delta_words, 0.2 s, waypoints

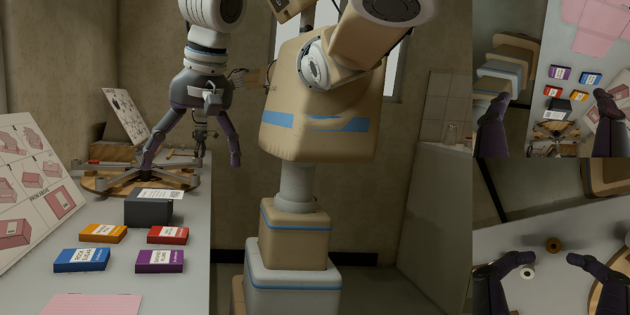R -157 310 1492, 0 100 0, -18 0 -98, 42, tips 0 -30 130, 0 29 131. L -63 106 502, -11 95 29, -94 0 -34, 126, tips 0 75 146, 0 -74 147. Base. Camera 1125, 1 19 98, 100 -6 0

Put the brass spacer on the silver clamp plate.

R down 34 near 4 open 1t500500500i500500500 L right 0 tipaway 0 B500501500
